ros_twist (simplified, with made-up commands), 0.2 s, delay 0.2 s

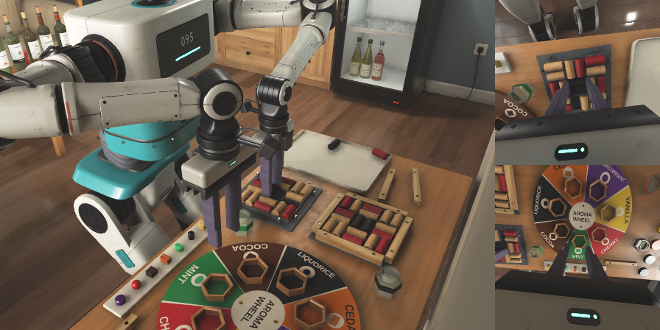R 400 -300 167, 0 0 -100, -17 -99 0, 40. L 352 24 39, 0 0 -100, 8 100 0, 44. Base. Camera 688 -773 668, -38 75 -55, 89 45 -1

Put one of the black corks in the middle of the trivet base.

right_twist: {linear: {x: 0.000, y: 0.000, z: 0.000}, angular: {x: 0.00, y: 0.00, z: 0.00}}
right_gripper: {position: 0.040}
left_twist: {linear: {x: 0.000, y: 0.000, z: 0.000}, angular: {x: 0.00, y: 0.00, z: 0.00}}
left_gripper: {position: 0.059}
cmd_vel: {linear: {x: 0.000, y: 0.000}, angular: {z: 0.00}}
